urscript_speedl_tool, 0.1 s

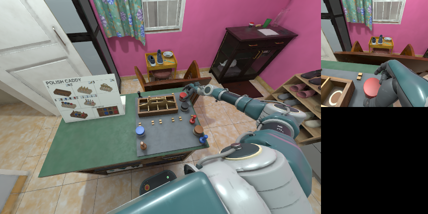R 180 620 556, -59 81 3, 1 -3 100, 46, tips 15 5 124, 15 88 126, 6 43 75, -10 40 66, -22 39 59. Base. Head -22 55. Camera 701, 0 82 57, 100 0 0

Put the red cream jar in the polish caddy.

speedl(in_tool([-0.015, 0.001, 0.023, 0.00, 0.00, 0.00]), a=5)
rq_move(134)
set_thumb([0.000, 0.000, 0.000])
set_index([0.000, 0.000, 0.000])
set_middle([0.000, 0.000, 0.000])
set_ring([0.000, 0.000, 0.000])
set_little([0.000, 0.000, 0.000])
set_base([0.000, 0.000, 0.00])
set_head([0.00, 0.00])
